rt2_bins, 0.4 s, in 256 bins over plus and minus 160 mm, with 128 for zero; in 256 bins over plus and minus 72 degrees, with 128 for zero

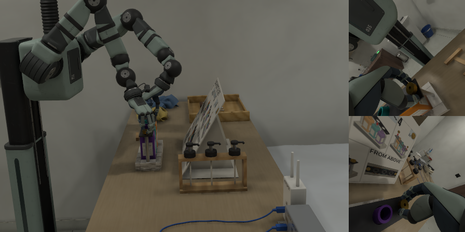R 442 -224 149, 1 1 -100, 65 -76 0, 16, tips 8 25 104, 21 51 105, 6 56 106, -8 36 47. L 417 2 147, -1 -1 -100, 97 25 -1, 33, tips 13 -16 104, 19 -62 106, 5 -62 105, -8 -34 56. Base. Camera 726 -1743 603, -12 96 -26, 99 11 -5

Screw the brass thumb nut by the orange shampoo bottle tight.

0 128 128 128 128 128 128 194 121 116 131 130 134 130 129 137 131 128 128 128 128 128 128 128 128 128 148 128 128 128 128 128 128 128 128 128 128 128 128 128 128 128
